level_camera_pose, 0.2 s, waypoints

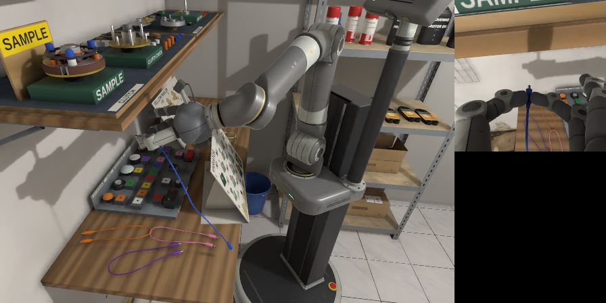R -196 358 596, -93 36 11, 17 13 98, 4, tips 0 -17 159, 30 94 177, 0 10 161, -30 94 177. Base. Camera 1714, 1 56 83, 100 -2 0
R451589399407536511517513598004t500500500i500500500m500500500r500500500 B500500500

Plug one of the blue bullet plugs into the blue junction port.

R451589399407536511517513598000t500510494i500499500m500484489r500499500
